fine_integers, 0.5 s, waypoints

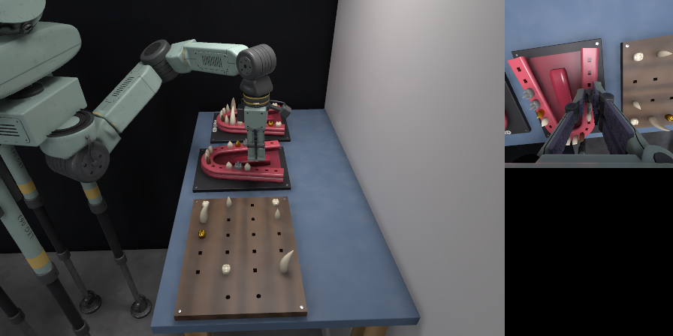R 670 115 88, 0 0 -100, 3 -100 0, 12. Camera 770 -622 584, -12 80 -59, 99 14 -1
67025,11484,8809,-31395,-530,-10,1174

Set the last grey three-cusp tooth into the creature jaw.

67021,11395,6175,-31404,-394,-146,0
